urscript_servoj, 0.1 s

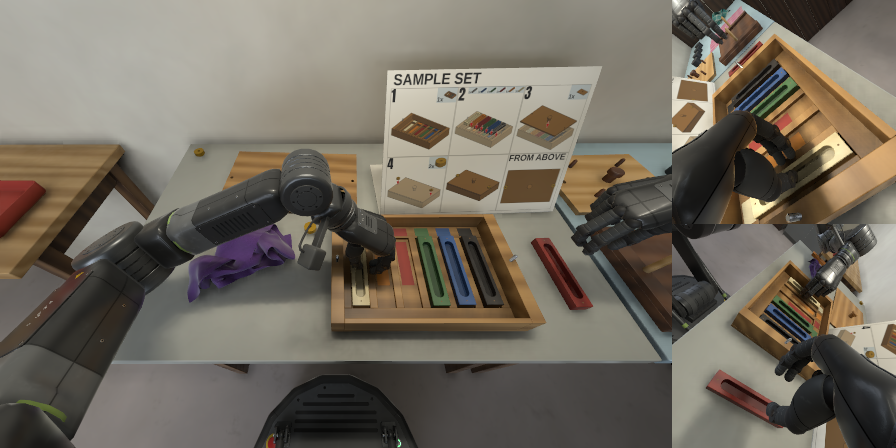R joints 94 87 -76 90 127 -95 -84, 384 -452 111, 1 0 -100, -2 100 0, 34, tips 15 22 125, 24 71 125, 6 72 126, -10 40 66, -22 39 59. L joints 73 20 -65 110 78 -76 -13, 385 -62 35, 0 2 -100, 7 100 2, 12, tips 15 -33 125, 24 -60 125, 6 -60 125, -10 -41 59, -22 -41 52. Torso joints 175. Base. Head 0 43. Camera 161 -3 467, 60 0 -80, 0 -100 0
servoj([1.6393, 1.5139, -1.3249, 1.5655, 2.2086, -1.6597, -1.4681]) # right
rq_move(164) # right
set_thumb([0.015, 0.022, 0.125]) # right
set_index([0.024, 0.071, 0.125]) # right
set_middle([0.006, 0.072, 0.126]) # right
set_ring([-0.010, 0.040, 0.066]) # right
set_little([-0.022, 0.039, 0.059]) # right
servoj([1.2688, 0.3467, -1.1381, 1.9251, 1.3571, -1.3326, -0.2202]) # left
rq_move(223) # left
set_thumb([0.015, -0.033, 0.125]) # left
set_index([0.024, -0.060, 0.125]) # left
set_middle([0.006, -0.060, 0.125]) # left
set_ring([-0.010, -0.041, 0.059]) # left
set_little([-0.022, -0.041, 0.052]) # left
set_torso([0.175])
set_base([0.000, 0.000, 0.0000])
set_head([-0.0011, 0.7520])

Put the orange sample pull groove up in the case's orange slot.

set_ring([-0.010, 0.040, 0.065]) # right
set_little([-0.021, 0.039, 0.059]) # right
servoj([1.3352, 0.3389, -1.0886, 1.9365, 1.4238, -1.3886, -0.1837]) # left
set_middle([0.006, -0.059, 0.125]) # left
set_ring([-0.010, -0.041, 0.061]) # left
set_little([-0.021, -0.040, 0.055]) # left
set_base([0.000, 0.000, 0.0001])
set_head([-0.0039, 0.7518])
